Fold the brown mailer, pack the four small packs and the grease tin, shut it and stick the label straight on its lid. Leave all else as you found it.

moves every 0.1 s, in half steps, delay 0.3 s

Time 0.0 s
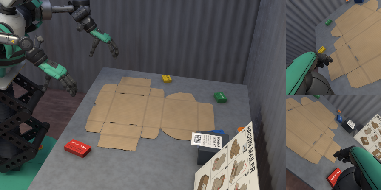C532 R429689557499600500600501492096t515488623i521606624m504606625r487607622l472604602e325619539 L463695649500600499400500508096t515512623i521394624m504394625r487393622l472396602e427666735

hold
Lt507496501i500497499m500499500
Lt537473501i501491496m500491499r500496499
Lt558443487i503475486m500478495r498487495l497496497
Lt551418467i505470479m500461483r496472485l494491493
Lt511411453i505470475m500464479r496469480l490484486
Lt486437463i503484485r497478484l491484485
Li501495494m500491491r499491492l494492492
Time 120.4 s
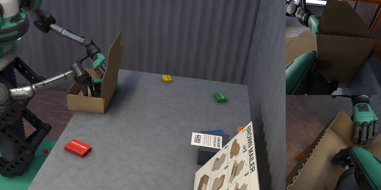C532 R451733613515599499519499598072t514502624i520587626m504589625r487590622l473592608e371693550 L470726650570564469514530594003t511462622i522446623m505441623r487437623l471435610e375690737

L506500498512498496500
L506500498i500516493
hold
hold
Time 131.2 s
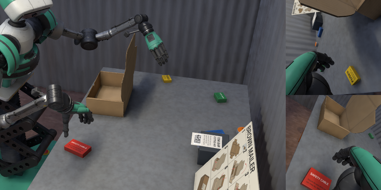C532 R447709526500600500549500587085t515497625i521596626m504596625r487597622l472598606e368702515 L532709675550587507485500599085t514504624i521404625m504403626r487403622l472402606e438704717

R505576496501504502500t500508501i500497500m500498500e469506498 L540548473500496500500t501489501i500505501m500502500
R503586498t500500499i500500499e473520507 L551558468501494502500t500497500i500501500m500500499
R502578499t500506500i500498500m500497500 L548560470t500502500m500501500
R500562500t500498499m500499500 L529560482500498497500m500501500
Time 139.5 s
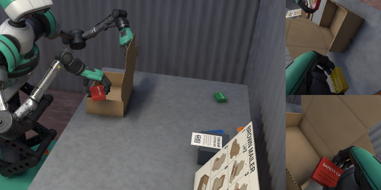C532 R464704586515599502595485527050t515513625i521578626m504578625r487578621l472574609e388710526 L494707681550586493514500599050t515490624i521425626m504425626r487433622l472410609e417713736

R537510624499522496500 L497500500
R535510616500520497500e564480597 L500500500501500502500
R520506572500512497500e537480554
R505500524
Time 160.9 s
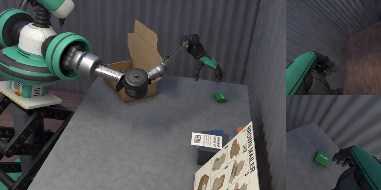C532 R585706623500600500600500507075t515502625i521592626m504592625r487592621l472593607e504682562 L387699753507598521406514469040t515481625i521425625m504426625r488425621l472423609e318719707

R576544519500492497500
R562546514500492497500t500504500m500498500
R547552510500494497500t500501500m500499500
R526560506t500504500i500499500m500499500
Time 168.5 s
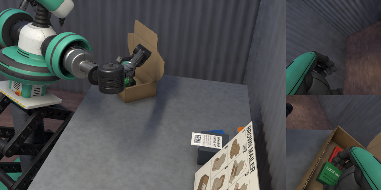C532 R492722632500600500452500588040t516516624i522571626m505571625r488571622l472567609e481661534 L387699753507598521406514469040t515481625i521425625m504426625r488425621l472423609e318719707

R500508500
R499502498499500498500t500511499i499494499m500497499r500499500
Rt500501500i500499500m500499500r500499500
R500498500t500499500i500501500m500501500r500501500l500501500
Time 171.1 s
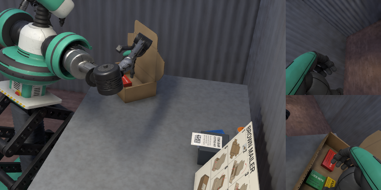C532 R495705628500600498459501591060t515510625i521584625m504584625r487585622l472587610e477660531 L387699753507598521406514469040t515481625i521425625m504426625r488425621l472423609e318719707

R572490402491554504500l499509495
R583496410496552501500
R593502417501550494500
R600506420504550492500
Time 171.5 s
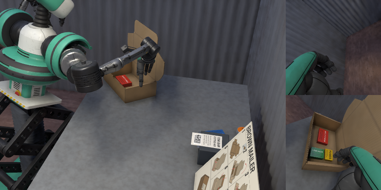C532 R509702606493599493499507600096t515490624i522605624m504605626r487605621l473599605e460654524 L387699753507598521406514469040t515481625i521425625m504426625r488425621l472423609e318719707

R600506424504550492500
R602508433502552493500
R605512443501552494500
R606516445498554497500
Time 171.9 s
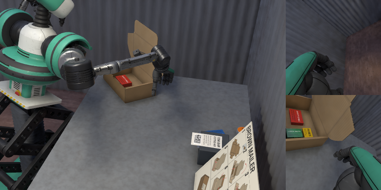C532 R529702587492600497537506593096t515488623i521606624m504606626r487607621l473601604e455652523 L387699753507598521406514469040t515481625i521425625m504426625r488425621l472423609e318719707

R603516442498556497500
R598516434498556494500
R594516426497556492500
R592516423497558492500
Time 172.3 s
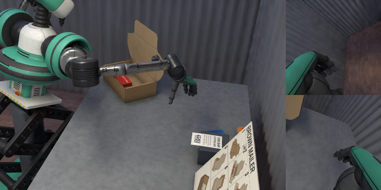C532 R548704575494600501567504574096t515488623i521606624m504606626r487607621l473601604e461650526 L387699753507598521406514469040t515481625i521425625m504426625r488425621l472423609e318719707

R586516427497554492500
R554512455496532495500
R521506487498512497500
hold
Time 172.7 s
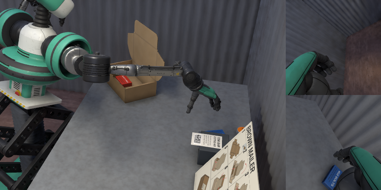C532 R572707558497600501594502535096t515488623i521606624m504606626r487607621l473601604e470649530 L387699753507598521406514469040t515481625i521425625m504426625r488425621l472423609e318719707

hold
hold
hold
hold
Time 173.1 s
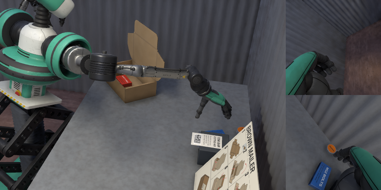C532 R579709552500600500598500520096t515488623i521606624m504606626r487607621l473601604e474649532 L387699753507598521406514469040t515481625i521425625m504426625r488425621l472423609e318719707

R500500500
hold
hold
hold
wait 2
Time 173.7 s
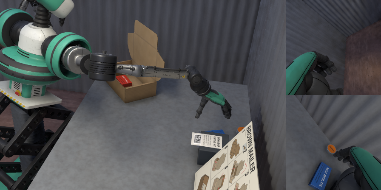C532 R579709552500600500598500520096t515488623i521606624m504606626r487607621l473601604e474649532 L387699753507598521406514469040t515481625i521425625m504426625r488425621l472423609e318719707

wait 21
R519530499
R535558497
R533568498
R519562499
R504554499
R500548500
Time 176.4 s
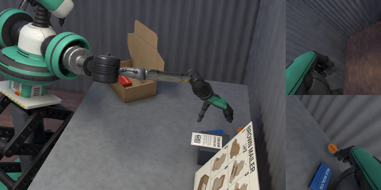C532 R583715552500600500598500521096t515488623i521606624m504606626r487607621l473601604e478653534 L386699753507598521406514469040t515481625i521425625m504426625r488425621l472423609e318719707

R500542500
R502536499
R500520500
hold
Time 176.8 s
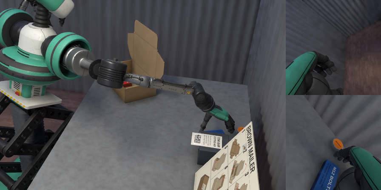C532 R585727552500600500598500521096t515488623i521606624m504606626r487607621l473601604e482657536 L387699753507598521406514469040t515481625i521425625m504426625r488425621l472423609e318719707

hold
Rt500508501i500494501m500497499r500496500l499496502
Rt500510501i500492501m500495499r500494500l500495503
Rt500509501i500492501m500495500r500494500l500495503
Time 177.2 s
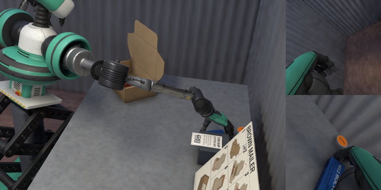C532 R586732552500600500598500521096t515488623i521606624m504606626r487607621l473601604e483658536 L387699753507598521406514469040t515481625i521425625m504426625r488425621l472423609e318719707

Rt500507500i500494500m500494500r500494500l500495502
Rt500502500i500495500m500494500r500494500
Ri500495500m500495500r500494500l500495502
Ri499500500m500494500r500494500l500495501
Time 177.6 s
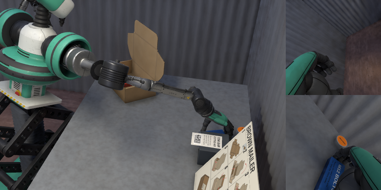C532 R585732552500600500598500521089t515497624i521598625m504602625r487601621l473596607e483658536 L387699753507598521406514469040t515481625i521425625m504426625r488425621l472423609e318719707

Ri500501500m500494500r500494500
Rm500499500r500499500
Rt500512501i500494500m500499500r500498501l499505499
Rt500520501i500490501m500497500r501497501
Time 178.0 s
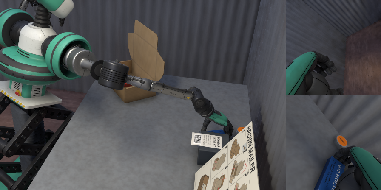C532 R586732552500600500598500521083t515497624i521595625m504596625r487595621l473589609e483658536 L387699753507598521406514469040t515481625i521425625m504426625r488425621l472423609e318719707

Rt500526500i499487501m500494500
Rr501497500
Rm500493500r500497500l501499500
Ri500487501
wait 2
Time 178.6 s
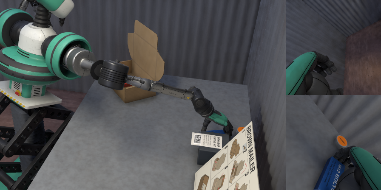C532 R585732552500600500598500521080t516499624i521594625m504594625r487594622l472591609e483658536 L387699753507598521406514469040t515481625i521425625m504426625r488425621l472423609e318719707

hold
hold
R499498498
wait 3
R500468500
R497438502
R485410513
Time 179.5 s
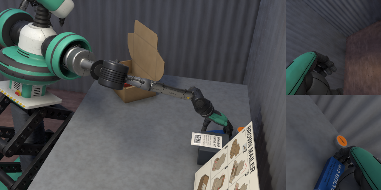C532 R585732552500600500598500521080t516500624i521594625m504594625r487594622l473590609e483658536 L387699753507598521406514469040t515481625i521425625m504426625r488425621l472423609e318719707

R467402529501494502500
R437426546506474505500t499524500m501493500
R409462559511454512500
R397480566513444515500
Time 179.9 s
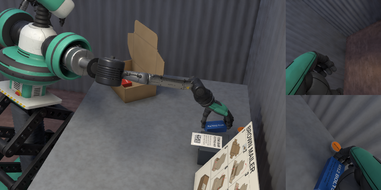C532 R584721553500600500598500520080t516500624i521594625m504594625r487594622l473590609e480654535 L387699753507598521406513469040t515481625i521425625m504426625r488425621l472423609e318719707

R396480568515442514500
R396480571519446509500
R396480571522450503500
R393478571520450497500
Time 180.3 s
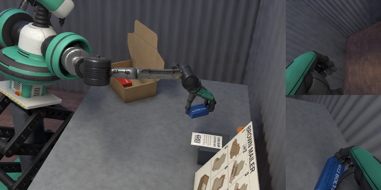C532 R564710566491599506585505552080t515500624i521594625m504594625r487594621l473590609e469651529 L387699753507598521406514469040t515481625i521425625m504426625r488425621l472423609e318719707

R392476572514448492500
R390478573505446489500
R390478576497444490500e470504492
R392480579496442491500e486502498
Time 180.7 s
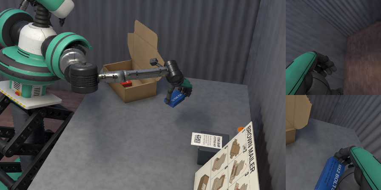C532 R544706580487598514564497577080t515500624i521594625m504594625r487594621l473590609e459655524 L387699753507598521406514469040t515481625i521425625m504426625r488425621l472423609e318719707

R400484583496444491500
R419492599497450492500
R435502614498456494500
R443506621498458494500
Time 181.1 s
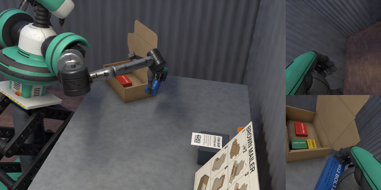C532 R517702598491599508522494597080t515500624i521594625m504594625r487594621l473590609e452657522 L387699753507598521406514469040t515481625i521425625m504426625r488425621l472423609e318719707

R444506623499458496500
R442506624499458496500
R441504623501460494500
R441504623500460493500
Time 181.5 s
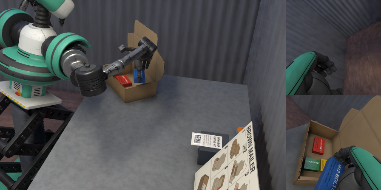C532 R503702622495600502488497599080t515500624i521594625m504594625r487594621l473590609e464658525 L387699753507598521406514469040t515481625i521425625m504426625r488425621l472423609e318719707

R447504613498462494500
R466502572500476497500
R486498525
Rt501524500m500493500
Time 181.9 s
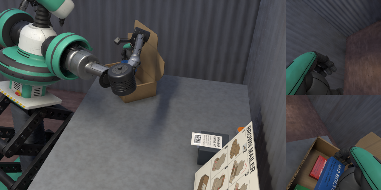C532 R491704647499600499459500591080t515500624i521594625m504594625r487594621l473590609e491666542 L387699753507598521406514469040t515481625i521425625m504426625r488425621l472423609e318719707

hold
hold
hold
R500500500
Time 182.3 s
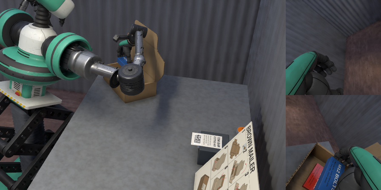C532 R488704653500600500453500588080t515500624i521594625m504594625r487594621l473590609e499671552 L387699753507598521406514469040t515481625i521425625m504426625r488425621l472423609e318719707

R500500500
hold
hold
R498526507
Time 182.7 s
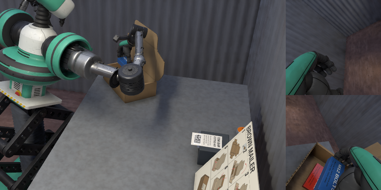C532 R488704653500600500453500588080t515500624i521594625m504594625r487594621l473590609e499671552 L387699753507598521406514469040t515481625i521425625m504426625r488425621l472423609e318719707

R494554512
R494564509
R496560505
R497556502
R498552501
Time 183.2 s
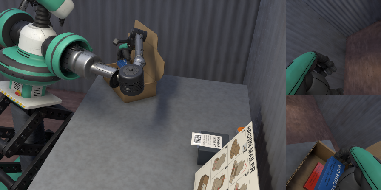C532 R488711655500600500453500588080t515500624i521594625m504594625r487594621l473590609e499672552 L387699753507598521406514469040t515481625i521425625m504426625r488425621l472423609e318719707

R500540500
R500526500
hold
R499504498t500518501i500490501m500495500r500497500
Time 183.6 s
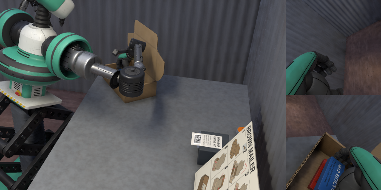C532 R487724656500600500452500588080t515500624i521594625m504594625r487594621l473590609e499674553 L387699753507598521406514469040t515481625i521425625m504426625r488425621l472423609e318719707

Rt500506500i500497500m500498500r500499500
Rt500499500i500501500m500501500r500501500
Rt500499500i500502500m500502500r500502500l500502500
Rt500499500i500502500m500502500r500502500
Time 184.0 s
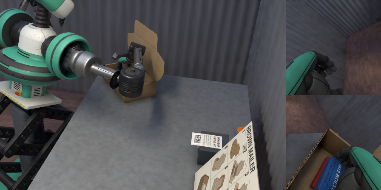C532 R487727656500600500452500588080t515499624i521594625m504594625r487594621l473590609e499675553 L387699753507598521406514469040t515481625i521425625m504426625r488425621l472423609e318719707

Rt500498500i500502500m500503500r500503500l500503499
Rt500495500i500505500m500505500r500506500l500506498
Ri500504500m500504500r500505500l500508497
Rl499508496
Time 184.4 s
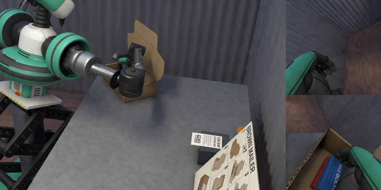C532 R487727656500600500452500588085t515497624i521597625m504597625r487596621l473591609e499675553 L387699753507598521406514469040t515481625i521425625m504426625r488425621l472423609e318719707

hold
hold
Rl500500501
hold
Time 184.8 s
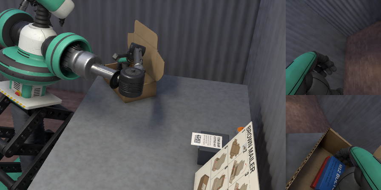C532 R487727656500600500452500588094t515492624i521601625m504601625r487601621l473599605e499675553 L387699753507598521406514469040t515481625i521425625m504426625r488425621l472423609e318719707

Rl500500501
hold
hold
Rl500501500
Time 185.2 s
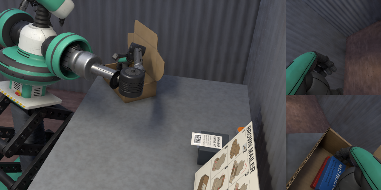C532 R487727656500600500452500588094t515492624i521601625m504601625r487601621l472599605e499675553 L387699753507598521406514469040t515481625i521425625m504426625r488425621l472423609e318719707

Rl500499501
R500498500l500499501
Rl501500500
Rl500501500
hold
